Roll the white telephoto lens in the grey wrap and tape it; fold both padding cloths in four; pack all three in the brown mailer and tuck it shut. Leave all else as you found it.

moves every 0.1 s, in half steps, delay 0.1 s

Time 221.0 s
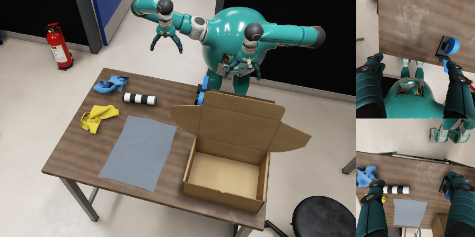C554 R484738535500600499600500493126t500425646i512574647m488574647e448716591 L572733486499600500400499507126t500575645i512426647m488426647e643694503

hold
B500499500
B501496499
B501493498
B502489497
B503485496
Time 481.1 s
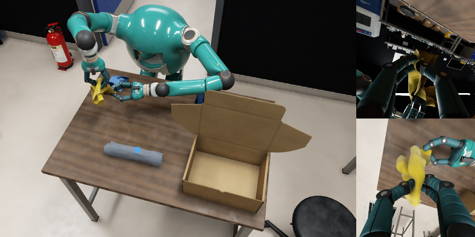C554 R414726462500600500598500518000t500492643i512508645m488509645e389695527 L422756478400509499504531405000t500507647i512495648m488494647e554746489

Lt500482491i500514493m500511494
Lt500473485i500521489m500518490
Lt500472483i500523487m500520489
hold
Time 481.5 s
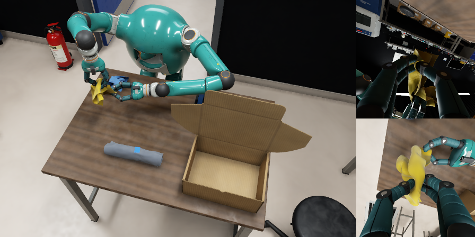C554 R414726462500600500598500518000t500492643i512508645m488509645e389695527 L422756478400509499504531405000t500506646i512496647m488496646e554746489

hold
hold
hold
hold
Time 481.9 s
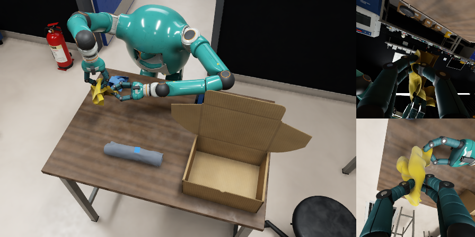C554 R414726462500600500598500518000t500492643i512508645m488509645e389695527 L422756478400509499503531405000t500503644i512497647m488496646e554746489

hold
hold
hold
hold
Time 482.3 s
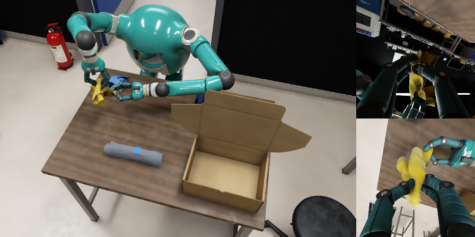C554 R413726462500600500598500518000t500492643i512508645m488509645e389695527 L422756478400509499504531405000t500502644i512497647m488496646e554746489

hold
hold
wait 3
L505498498499502497500
R497500501 L508496497496502494500
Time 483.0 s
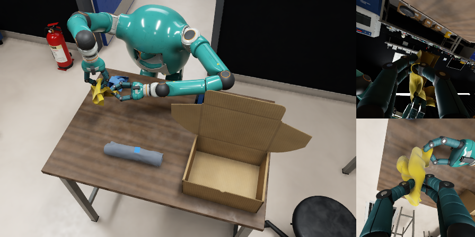C554 R414726462500600500598500518000t500492643i512508645m488509645e389695527 L422756478400509499503531405000t500502644i512497647m488496646e554746489

R496500503500498500500 L511492497497504489500
R496500503500496500500 L514490498496504487500
R498502504500496500500 L519488494493506483500
R498502504500496500500 L521484495492508480500
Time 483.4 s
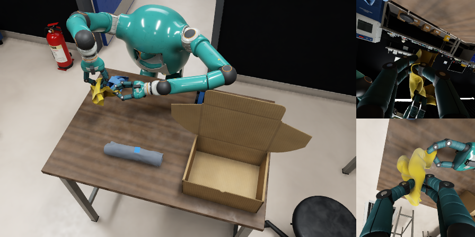C554 R413726462500600500598500520000t500492643i512508645m488509645e388694527 L425755477401517501503527404000t500502644i512497647m488496646e555739490

R496502503500494500500 L524480492490508475500
R495502504500494500500 L527478491490508472500
R495502504500494500500 L527476491488508471500
R497502505500494500500 L524478492488508471500
